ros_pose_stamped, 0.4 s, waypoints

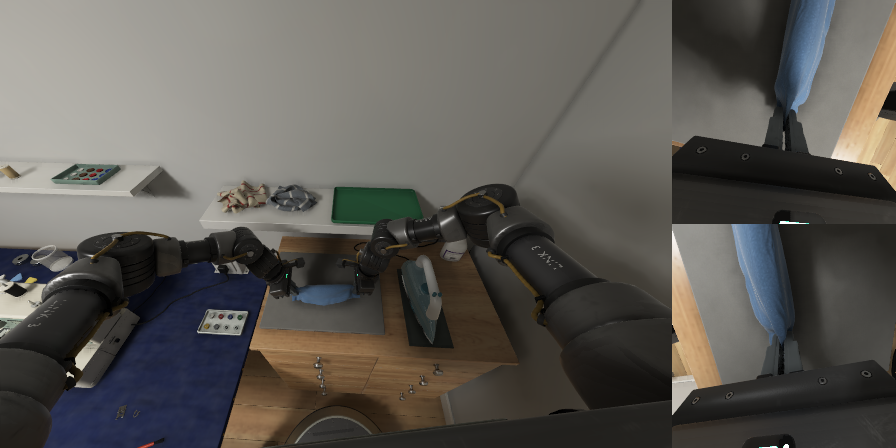R 520 -110 920, 7 20 -98, 100 -4 6, 4. L 530 102 922, 4 -33 -94, -100 4 -6, 5. Base. Head -5 45. Camera 131 -7 1644, 70 -6 -71, -9 -100 0
right_pose: {position: {x: 0.5197, y: -0.1102, z: 0.9201}, orientation: {x: -0.714, y: -0.691, z: -0.096, w: 0.050}}
right_gripper: {position: 0.0038}
left_pose: {position: {x: 0.5299, y: 0.1020, z: 0.9225}, orientation: {x: 0.679, y: -0.715, z: 0.134, w: 0.099}}
left_gripper: {position: 0.0054}
base: {forward: 0.0000, left: 0.0000, turn_left: 0.000}
head: {pan: -0.087, tilt: 0.787}

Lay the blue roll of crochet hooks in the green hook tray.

right_pose: {position: {x: 0.5199, y: -0.1102, z: 0.9250}, orientation: {x: -0.714, y: -0.691, z: -0.099, w: 0.047}}
left_pose: {position: {x: 0.5300, y: 0.1021, z: 0.9273}, orientation: {x: 0.678, y: -0.716, z: 0.138, w: 0.096}}
left_gripper: {position: 0.0042}
